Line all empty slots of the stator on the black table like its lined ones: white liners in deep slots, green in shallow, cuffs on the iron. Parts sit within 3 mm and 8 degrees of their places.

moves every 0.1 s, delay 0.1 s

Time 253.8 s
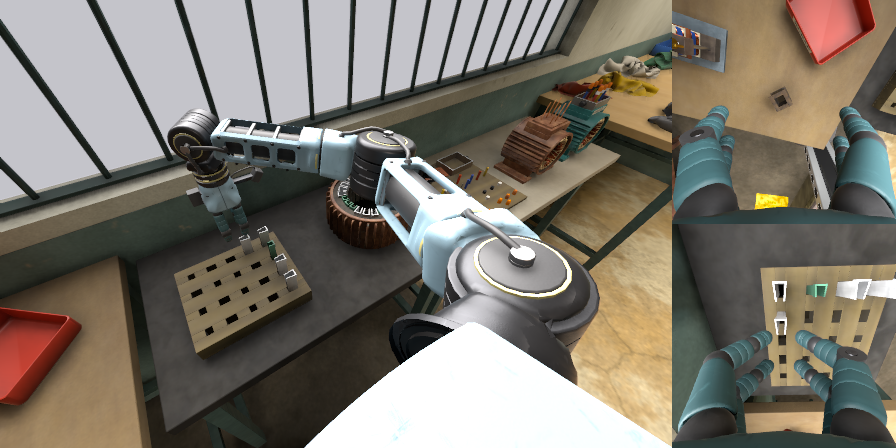C546 R443616355501600500553500415023t518480631i519520631m481519631r481480631e518566342 L366578249500600500566500575112t519566631i519434631m481434631r481566631e394533178 E451546

R501524499
R502513500
hold
hold
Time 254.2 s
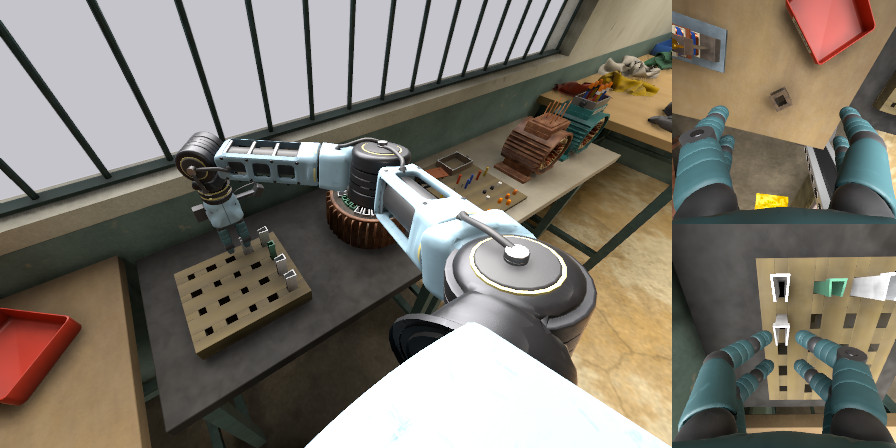C546 R442625354500600500554500416023t518480631i519520631m481519631r481480631e518569341 L366578249500600500566500575112t519566631i519434631m481434631r481566631e394533178 E451546

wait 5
R502499500
hold
hold
R501500500
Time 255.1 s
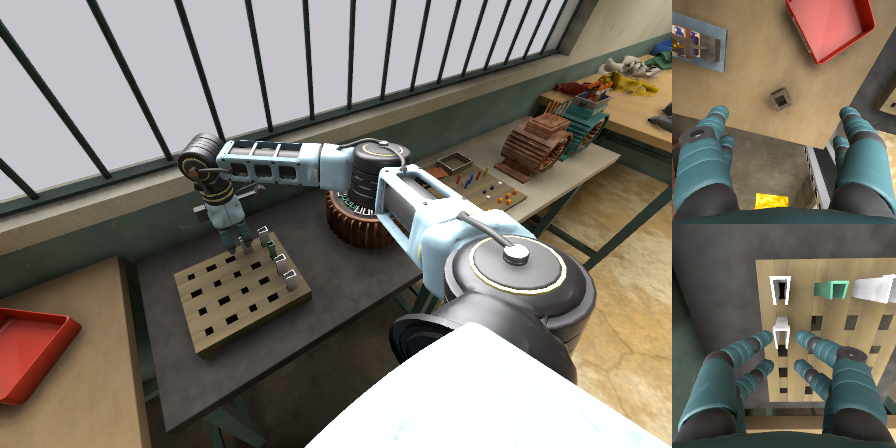C546 R443626355500600500554500416023t518480631i519520631m481519631r481480631e518570341 L365578249500600500566500575112t519566631i519434631m481434631r481566631e394533178 E451546

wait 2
Rt500505500i500495500m500496501r500504500
hold
Rt500505500m500496500r500504500
Rt500505500i500495500m500495500r500504500
